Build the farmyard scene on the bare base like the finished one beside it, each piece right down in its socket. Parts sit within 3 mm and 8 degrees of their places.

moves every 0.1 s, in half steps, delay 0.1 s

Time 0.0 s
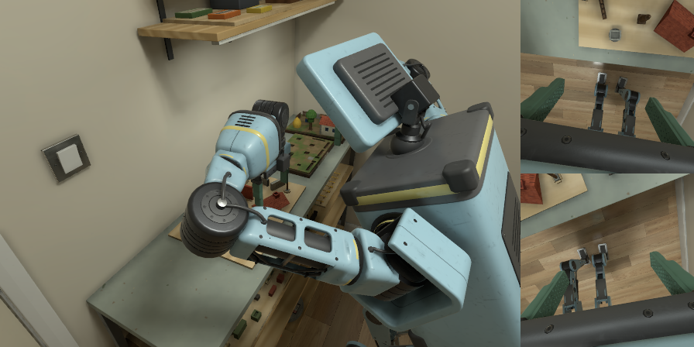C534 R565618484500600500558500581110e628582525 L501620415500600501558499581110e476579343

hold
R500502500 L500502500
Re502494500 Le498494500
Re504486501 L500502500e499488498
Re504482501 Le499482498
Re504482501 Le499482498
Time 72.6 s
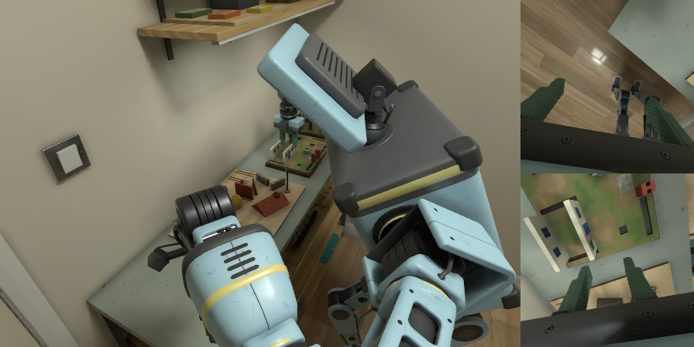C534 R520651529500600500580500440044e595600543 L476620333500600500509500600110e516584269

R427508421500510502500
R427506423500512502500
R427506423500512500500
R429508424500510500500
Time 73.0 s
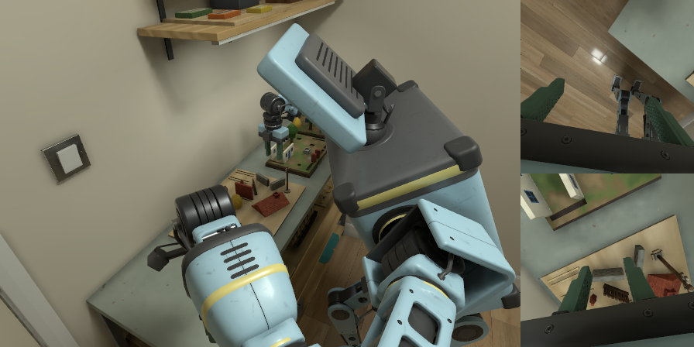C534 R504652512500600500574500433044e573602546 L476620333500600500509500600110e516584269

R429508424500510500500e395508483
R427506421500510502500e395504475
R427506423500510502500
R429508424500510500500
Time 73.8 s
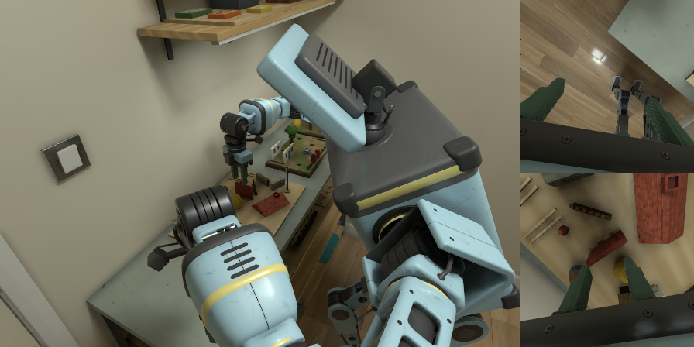C534 R472655478500600500563500422044e527606531 L476620333500600500509500600110e516584269

R437530430500508500500e432508437
R448536445501506502500
R464532464501506502500
R479526478
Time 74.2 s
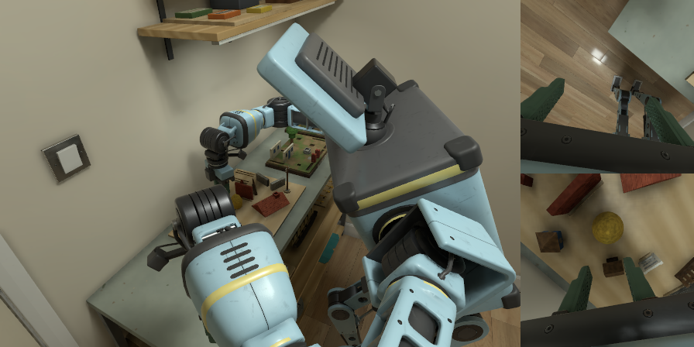C534 R459660463501600500558500419044e512608518 L476620333500600500509500600110e516583269

hold
hold
hold
hold
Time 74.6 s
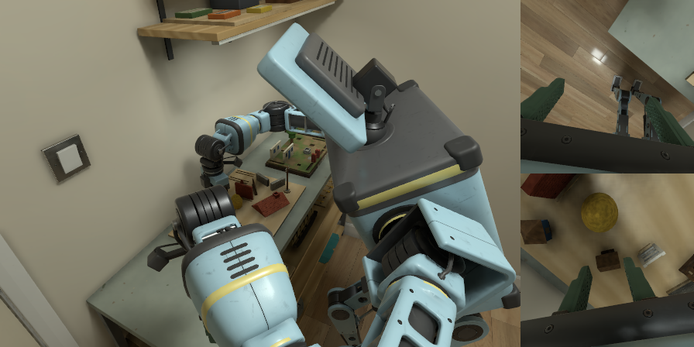C534 R456664460500600501557500418044e509610515 L476620333500600500510500600110e516583269

R500514500
R500526498
R500524498
R500512498
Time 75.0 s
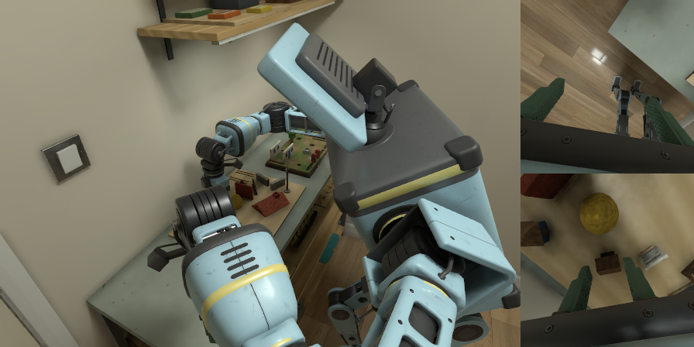C534 R456667460500600501557500418044e510611515 L476620333500600500509500600110e516583269

R500510498
R500512500
hold
hold
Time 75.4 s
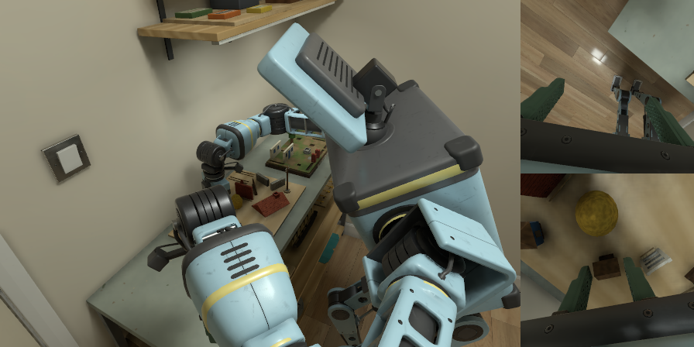C534 R456669460500600500557500418044e510612515 L476620333500600500509500600110e516583269

R500500500498498500474
hold
R500500500500500500500
hold
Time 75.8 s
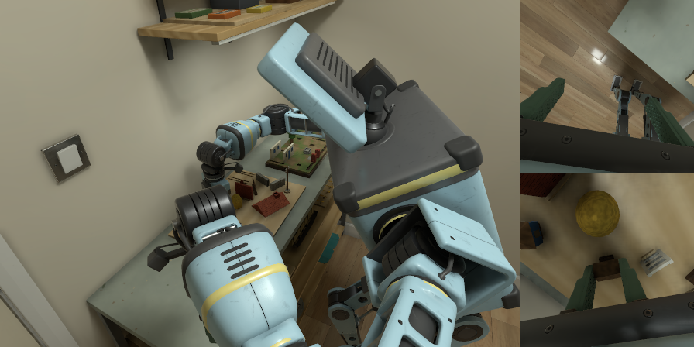C534 R456670460500600500557500418031e510613515 L476620333500600500509500600110e516583269

hold
hold
R501478502
R506454508500502500500
R516430519500508500500
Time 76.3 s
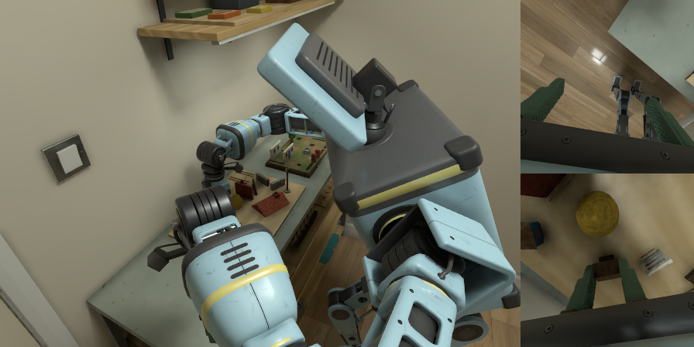C534 R456668460500600500557500418031e510612515 L476620333500600500509500600110e516583269

R527420530500512500500
R539420541500514500500
R549434550500518498500
R558460563499522498500
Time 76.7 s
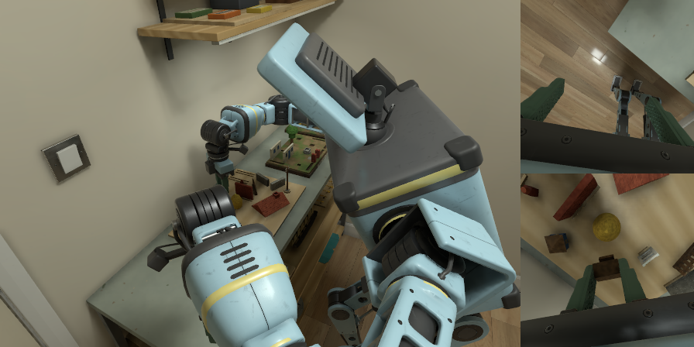C534 R462652466500600500551500414031e515605522 L476620333500600500509500600110e516583269

R566486573498524500500
R571498578500526500500
R573500577500526498500e593492555
R572500574500526498500
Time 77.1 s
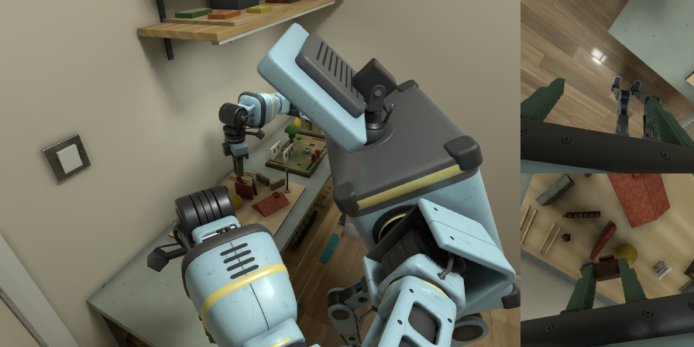C534 R476647482499600500534500406031e531603534 L476620333500600500509500600110e516583269

R571500576500526500500
R571500578500526500500
R571500576500526498500
R572500574500526498500
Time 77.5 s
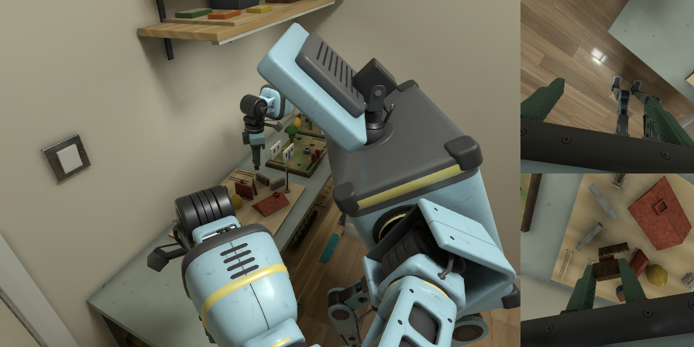C534 R491647498499600500515500401031e553602543 L476620333500600500509500600110e516583269

R571500576500526498500
R571500576500526500500
R571500576500526500500
R571500576500526500500e600498489
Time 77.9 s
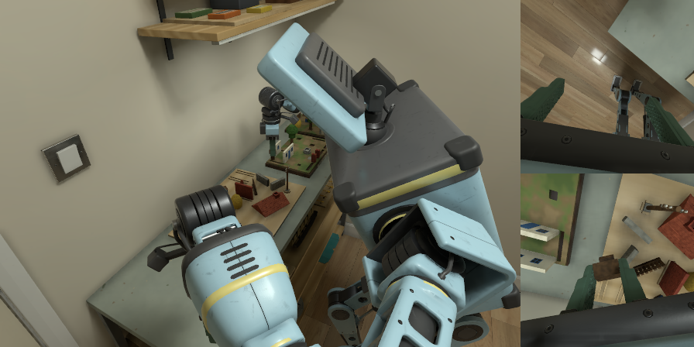C534 R507647515500600500495500400031e577600546 L476620333500600500509500600110e516583269

R571502576500526500500
R570512574500526500500
R569524576500526498500
R566532573500526498500e573500473
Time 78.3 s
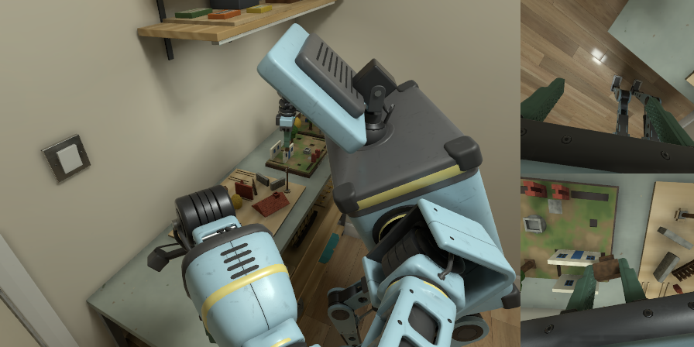C534 R523648531499600499476499403031e599600542 L476620333500600500509500600110e516584269

R566536571502524500500
R563536568502522500500
R560534563500522498500
R547528551500518500500
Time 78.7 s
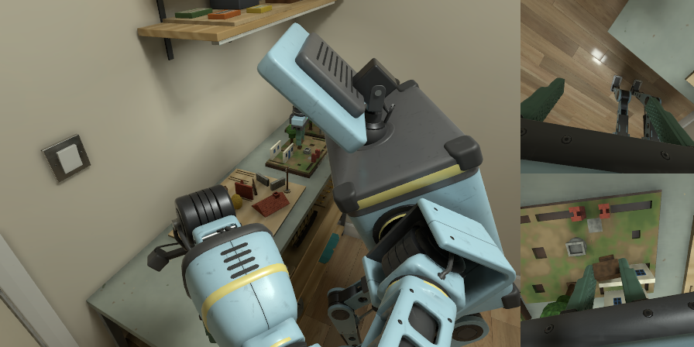C534 R537655547500600500458500409031e613599536 L476620333500600500509500600110e516583269

R532520535500512500500e522504487
R518510517
hold
hold
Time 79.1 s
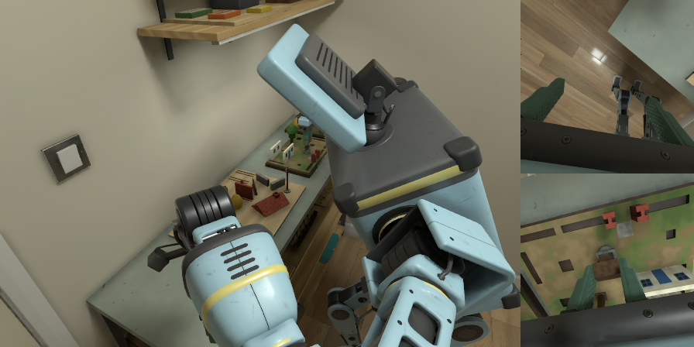C534 R545660555500600499450499414031e618599533 L476620333500600500509500600110e516584269

hold
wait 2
R498502500
R498506500502500500500
R500508500
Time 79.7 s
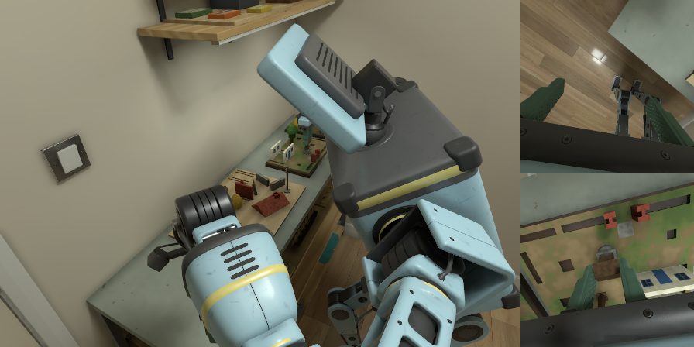C534 R545660555500600500450500414031e618599533 L476620333500600500509500600110e516584269

R502508500
R502510500
R500510500
R498510500
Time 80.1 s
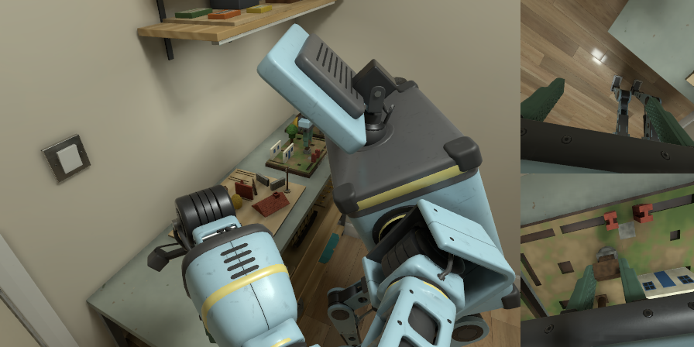C534 R545662555500600500450500414031e618599533 L476620333500600500509500600110e516584269

R500510500
hold
R500502500
R500502500
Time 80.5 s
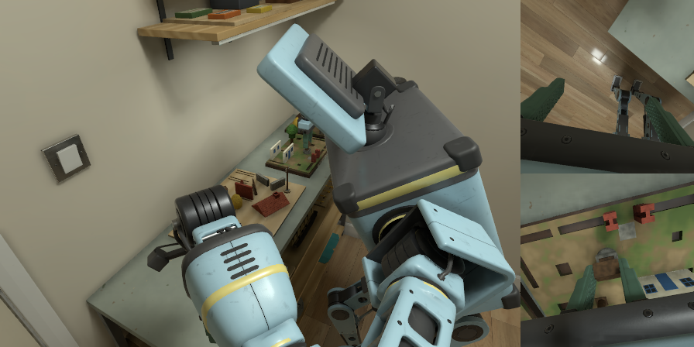C534 R545663555500600500450500414031e618599533 L476620333500600500509500600110e516584269

hold
R500502500500500500510
R500502500500500500509
hold
hold
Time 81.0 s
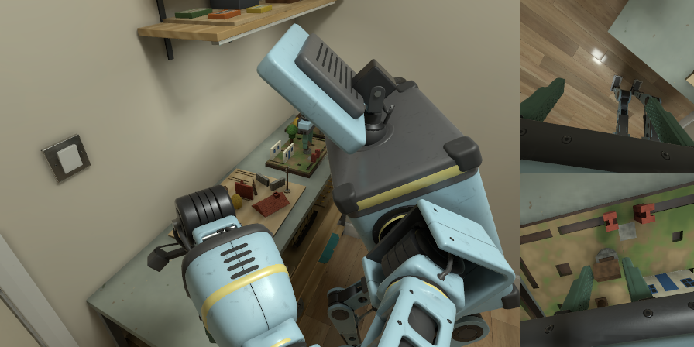C534 R545664555500600500450500414040e618599533 L476620333500600500509500600110e516584269

hold
R500494500
R500486500
R500474500
R497462497500500500497
R486448484e493500504
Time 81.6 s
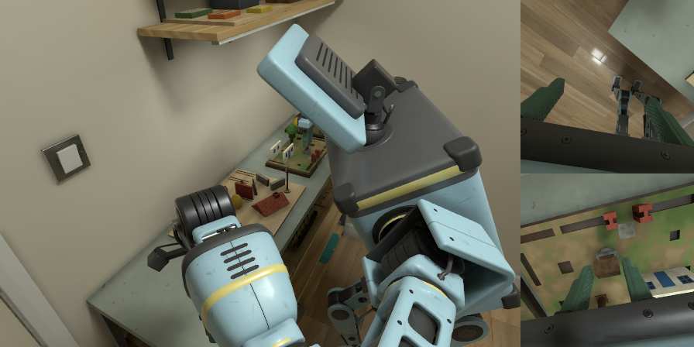C534 R545661555500600500450500414040e618598533 L476620333500600500509500600110e516584269

R471444470500500500497e481504511
R451466448e466504520
R435492432500500500495e447502528
R428504426e436506531
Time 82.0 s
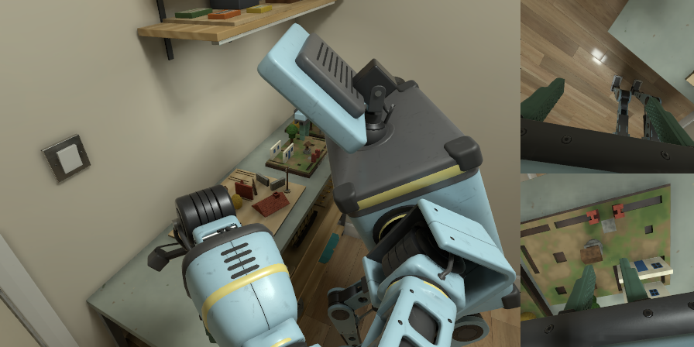C534 R539651548500600501450500414034e614598535 L476620333500600500509500600110e516583269

R429508424498498500496
R427508421
R429508422
R429508424
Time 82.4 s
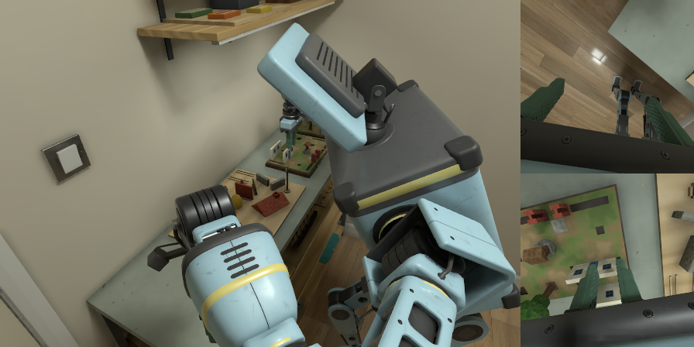C534 R523652531500600500450500413025e599599542 L476620333500600500509500600110e516583269

R427508423500498500496
R429508424
R429508424
R431508424
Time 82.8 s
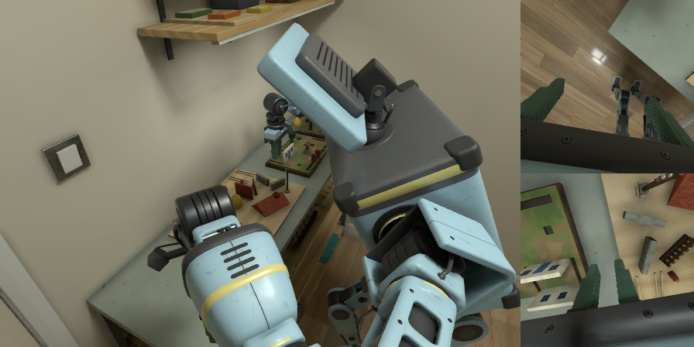C534 R507654514501600500451500413021e577601546 L476620333500600500509500600110e516583269

R429508424500498502500
R429508424e395506481
R429508422e395508473
R430506426e399510466
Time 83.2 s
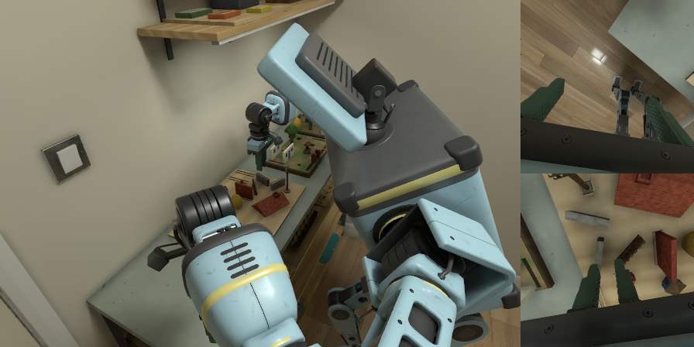C534 R492656498500600500452500412021e554604543 L476620333500600500509500600110e516583269

R437510432500498500500e409508462
R453512451
R471516468
R486512484
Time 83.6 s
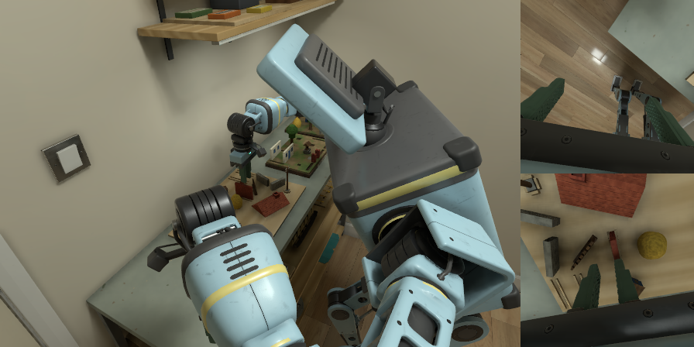C534 R478658484501600500453500412021e534606536 L476620333500600500509500600110e516584269

hold
hold
hold
R500512502
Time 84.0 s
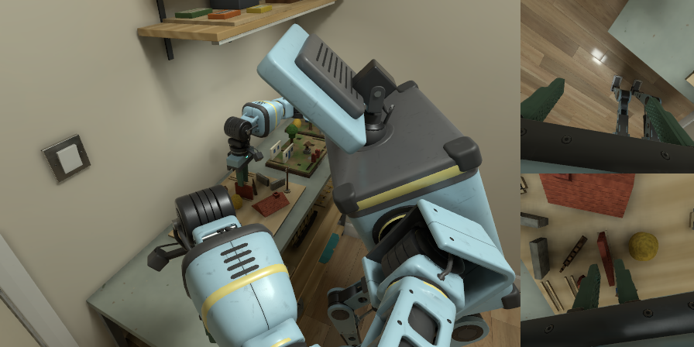C534 R477659482500600500453500412021e532606535 L476620333500600500509500600110e516584269

R500526502
R501532502
R502528500
R500522500
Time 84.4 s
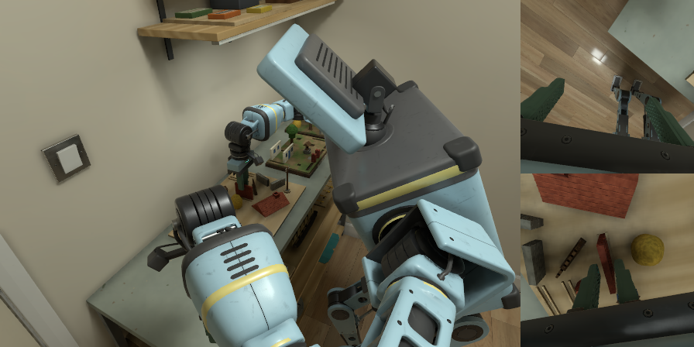C534 R477664482500600500453500412021e532608535 L476620333500600500509500600110e516584269

R500514500
R500508500
hold
hold
